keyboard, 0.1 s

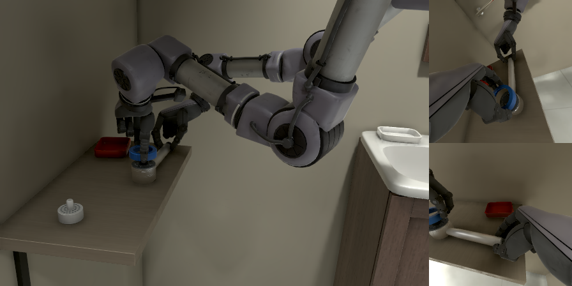R -107 396 1020, -14 79 -60, -98 -1 22, 15, tips 15 32 123, 22 60 124, 5 62 125, -12 43 55, -28 40 51. L -141 344 850, -1 100 0, 21 0 -98, 52, tips 15 -13 124, 24 -81 125, 5 -81 125, -12 -42 56, -28 -40 51. Base. Camera 415, 2 35 94, 100 -4 0

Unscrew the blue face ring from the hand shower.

R> x15 L> r1 x15 thumb 0 2 1 index 0 -1 0
